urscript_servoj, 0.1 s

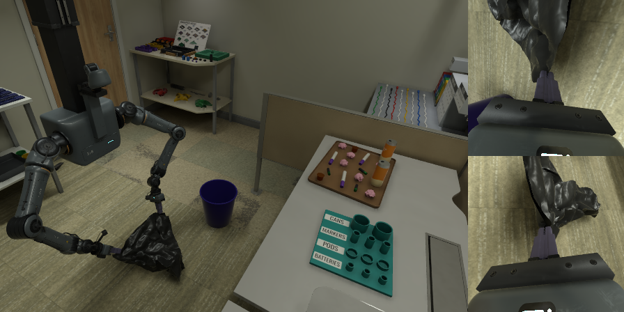R joints 45 50 -130 93 23 0 -166, 263 -182 215, 28 65 -71, 93 0 36, 2. L joints 50 44 -134 104 16 -39 -161, 260 181 212, 35 -26 -90, -93 -1 -36, 2. Torso joints 14. Base. Camera 1275 -808 1581, -37 75 -56, 88 46 4
servoj([0.7785, 0.8803, -2.2755, 1.6229, 0.3967, 0.0034, -2.9050]) # right
rq_move(251) # right
servoj([0.8723, 0.7722, -2.3434, 1.8137, 0.2725, -0.6778, -2.8170]) # left
rq_move(251) # left
set_torso([0.014])
set_base([0.000, 0.000, 0.0000])

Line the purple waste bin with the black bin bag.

servoj([0.6586, 0.8319, -2.2714, 1.5322, 0.4943, 0.0150, -2.9391]) # right
rq_move(255) # right
servoj([0.7658, 0.7158, -2.3802, 1.7273, 0.4261, -0.6787, -2.8811]) # left
rq_move(255) # left
